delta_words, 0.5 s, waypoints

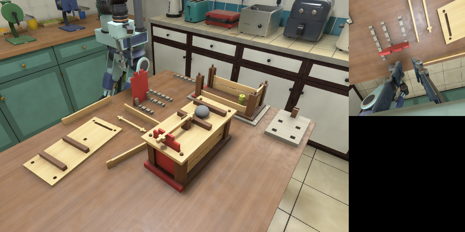R -219 403 950, 0 100 1, -64 1 -77, 30. Base. Camera 625, 0 60 80, 100 0 0

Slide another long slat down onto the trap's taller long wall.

R right 33 down 52 near 85 tipnear 1 B500500500
